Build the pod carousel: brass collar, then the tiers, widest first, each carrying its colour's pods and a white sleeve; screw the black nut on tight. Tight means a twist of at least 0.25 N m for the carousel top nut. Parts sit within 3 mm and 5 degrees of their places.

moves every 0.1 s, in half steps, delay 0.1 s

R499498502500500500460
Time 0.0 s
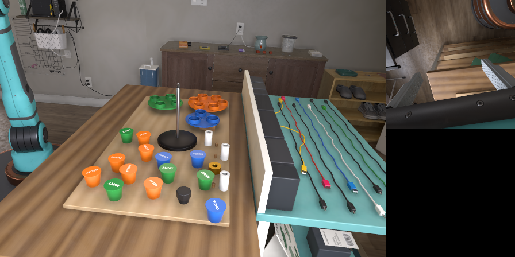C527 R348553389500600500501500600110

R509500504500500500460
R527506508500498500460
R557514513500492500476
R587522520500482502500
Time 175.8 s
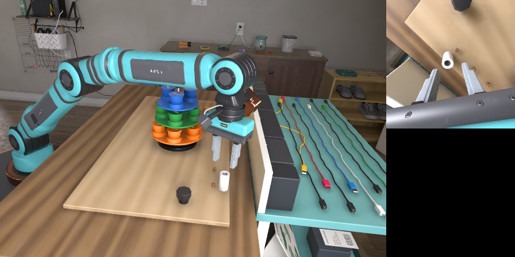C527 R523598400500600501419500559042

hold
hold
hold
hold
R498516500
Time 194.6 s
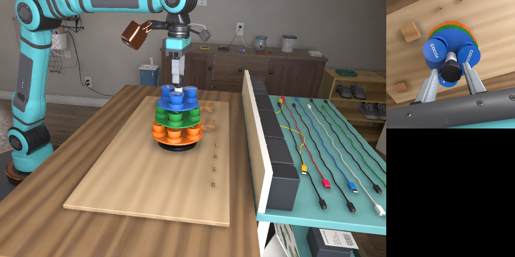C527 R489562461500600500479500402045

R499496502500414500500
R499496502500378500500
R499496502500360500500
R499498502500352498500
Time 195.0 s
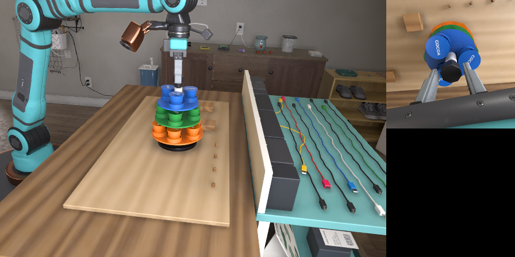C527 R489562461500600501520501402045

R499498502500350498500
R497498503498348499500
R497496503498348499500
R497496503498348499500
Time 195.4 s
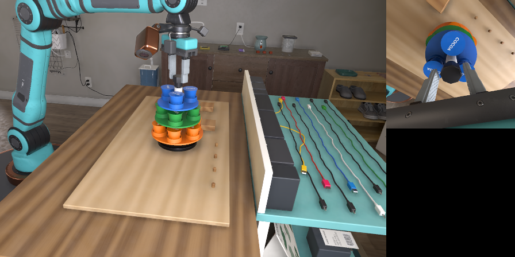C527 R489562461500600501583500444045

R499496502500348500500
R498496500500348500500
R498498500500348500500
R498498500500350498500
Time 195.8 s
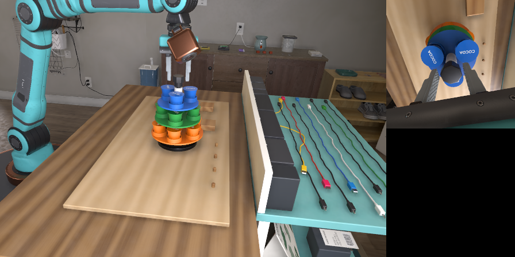C527 R489562461499600500598501519045

R497496503500350498500
R497496503500350498500
R499496502500348500500
R499498502500348500500
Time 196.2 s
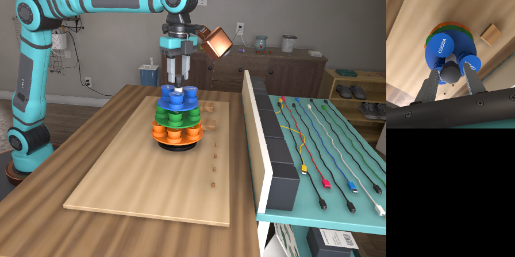C527 R489562461500600500556500583045

R499498502500348500500
R499498502502348500500
R497496503502348500500
R498496500500348500500
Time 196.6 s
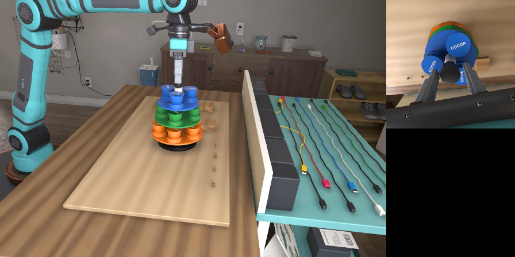C527 R489562461500600500480500598045

R498496500500350500500
R498496500500350500500
R499498502500350500500
R499498502500348502500
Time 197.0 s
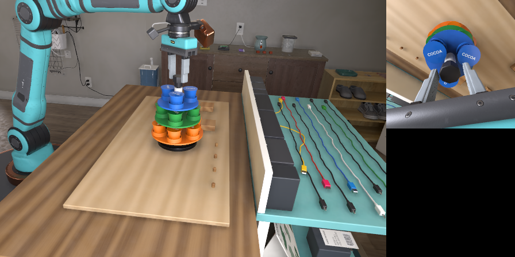C527 R489562461500600500417500556045

R499498502500348502500
R499496502500348502500
R499496502500348500500
R499496502500348500500
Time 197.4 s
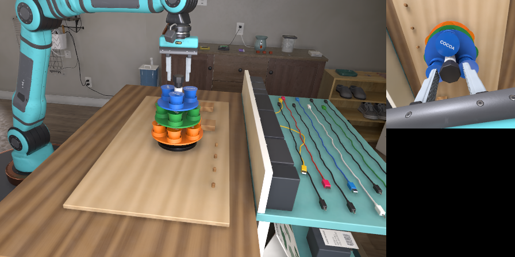C527 R489562461500600500402500480045

R499496502500356500500
R499498502500392500500
hold
R496498501498472500500
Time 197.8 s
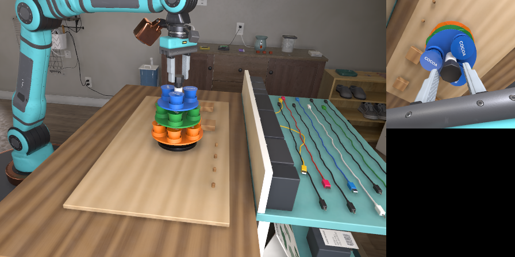C527 R489562461500600500438500422045

hold
hold
R499496502
R499496502500500500497
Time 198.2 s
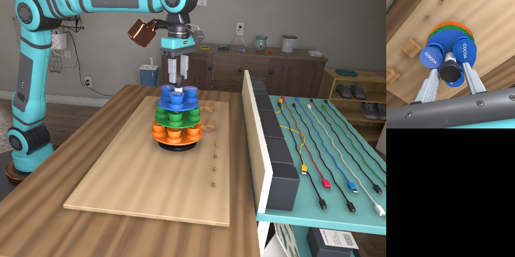C527 R489562461500600500443500418045

R499496502500500500497
R499498502500500500497
hold
R499498502500500500497
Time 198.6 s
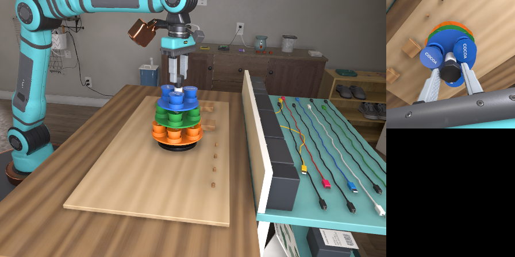C527 R489562461500600500443500418039

hold
R499496502500500500497
hold
R499496502500508500497
R499496502500544500497
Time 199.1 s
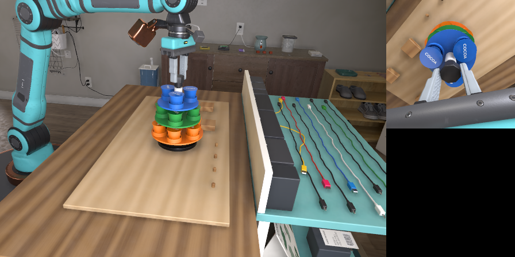C527 R489562461500600500443500418036

R499496502500586500497
R499496502500622498497
R499496502500642498497
R499496502500648498497
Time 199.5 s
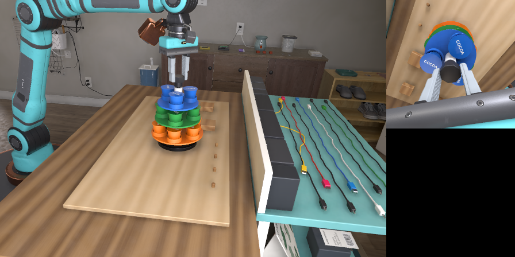C527 R489562461500600500410500456036

R497496503500652500500
R497496503500652500497
R497496503500652500497
R497498503500650498497
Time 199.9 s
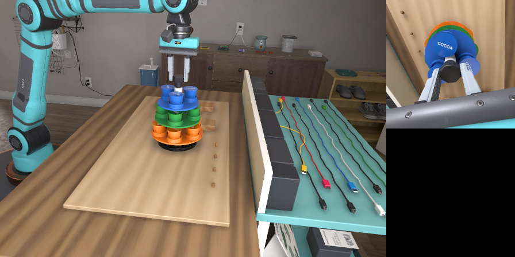C527 R489562461499600500405500532036

R497498503500650500500
R497498503500652500500
R497498503500652500500
R497498503500652500500
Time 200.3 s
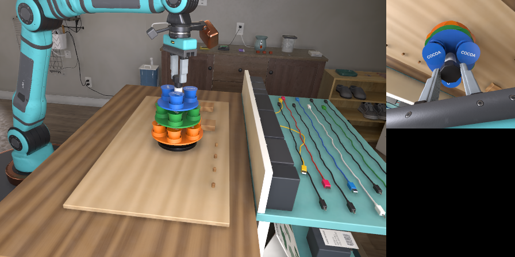C527 R489562461499600500456500590036

R495498503500652500500
R495498503500652500500
R495498503500652500500
R495498503500652500500
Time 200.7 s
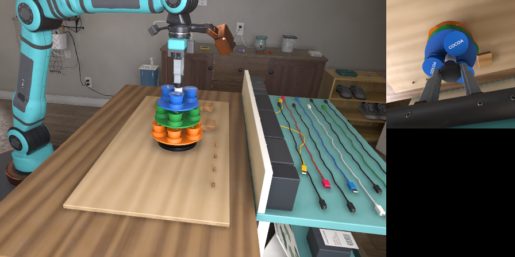C527 R489562461500600500532500595036

R495498505500650500500
R495498505500650500500
R497498505500652500500
R497498505500652500500
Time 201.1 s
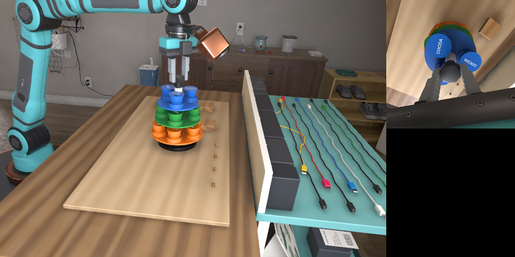C527 R489562461500600500590500544036

R497498505500652500500
R497498505502652500500
R497498505502652500500
R497498505502652500500
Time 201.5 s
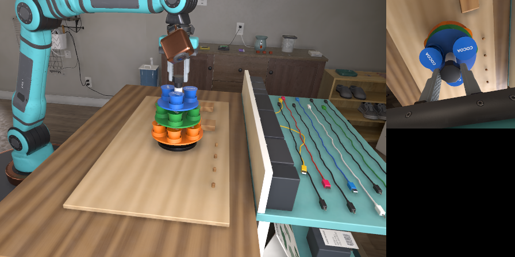C527 R489562461500600500595500468036

R497498505502650500500
R497498505502650500500
R497498505500650500500
R499498504500652500500
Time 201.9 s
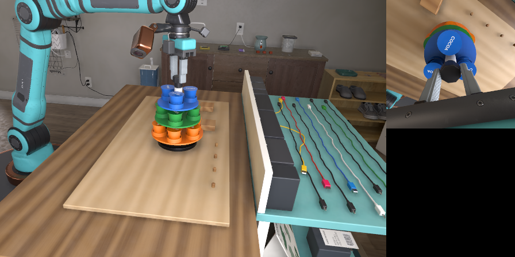C527 R489562461501600500544499410036

R499498504500644500500
R499498504502608500500
R499496504502566500500
hold
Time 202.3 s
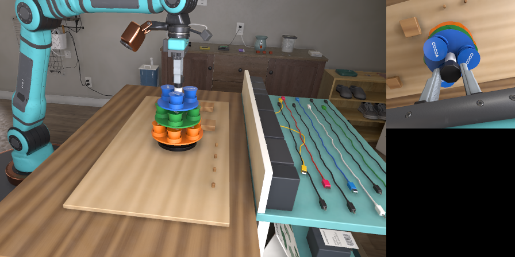C527 R489562461500600499483500401036

hold
hold
hold
R499496504500498500510
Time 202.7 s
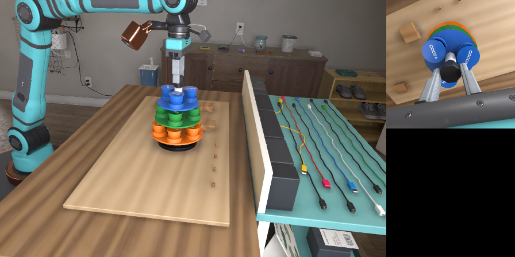C527 R489562461500600499478499403036

hold
hold
R498498500
R498498500502492500500
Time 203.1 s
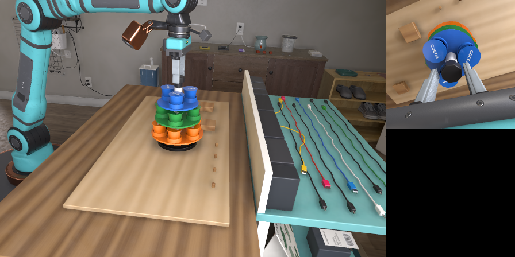C527 R489562461500600499479499402046

R498498500502456500500
R497498503500414500500
R497498503500378500500
R497496503500358500500
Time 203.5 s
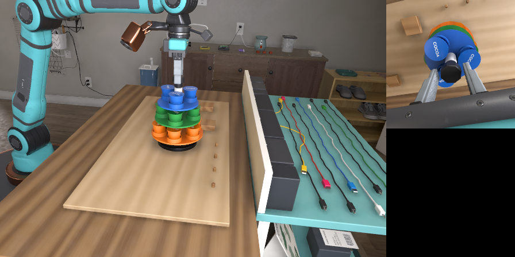C527 R489563461500600500511500401046

R499496502500352500500
R499496502500350500500
R499498502500348498500
R497496503500348498500
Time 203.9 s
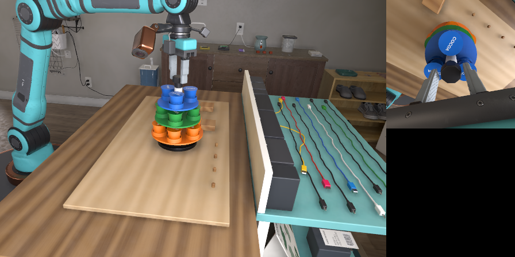C527 R489562461500600501577501436046

R497498503500348498500
R496496501500348498500
R499498502500348498500
R498496500500348498500
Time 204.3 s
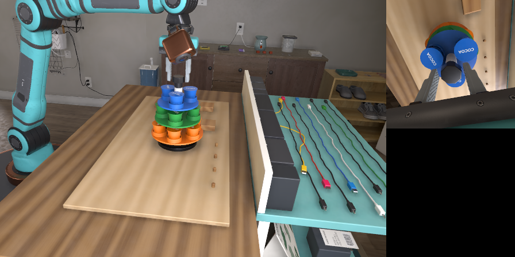C527 R489562461500600501600500510046

R499496502500348498500
R499496502500348498500
R499496502500348500500
R499498502500350500500
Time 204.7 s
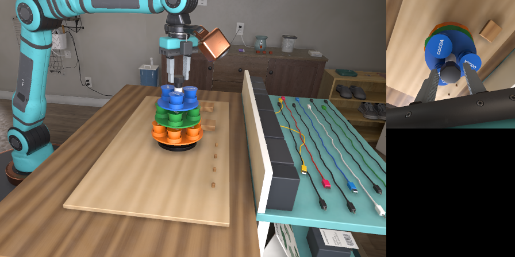C527 R489562461500600500563500578046

R498498500500350500500
R496498501500350500500
R496496501500348500500
R497496503500348500500
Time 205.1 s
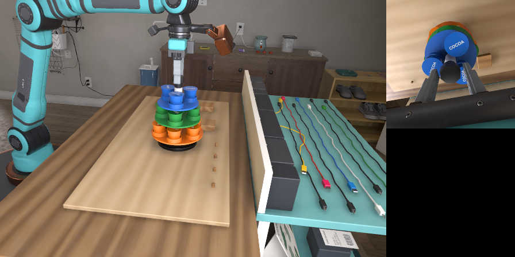C527 R489562461499600500490500600046

R499496502502348500500
R499498502502348500500
R499498502502348500500
R499498502500348500500
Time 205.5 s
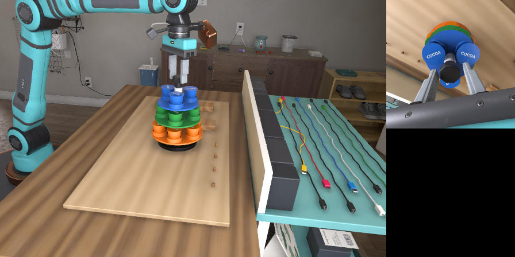C527 R489562461500600500422500563046

R499496502500348500500
R499496502500348500500
R498496500500348500500
R498498500500348500500
